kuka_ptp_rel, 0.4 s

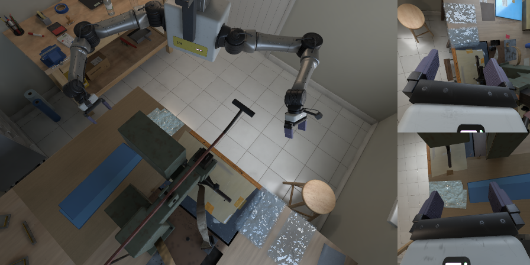R joints 83 50 -87 77 -56 61 -61, 634 -262 537, 15 68 -72, 97 -23 -1, 94. L joints 74 110 -75 115 -121 59 75, 363 678 616, 53 46 -72, 79 -57 22, 94. Torso joints 618. Base. Camera 953 357 1527, -39 -11 -91, -38 92 5

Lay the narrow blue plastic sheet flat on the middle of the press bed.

R: PTP_REL {A1 -3.16, A2 2.27, A3 1.88, A4 1.15, A5 -0.81, A6 -2.27, A7 -0.42}
L: PTP_REL {A1 -0.02, A2 0.00, A3 -0.07, A4 0.00, A5 -0.06, A6 -0.07, A7 0.06}
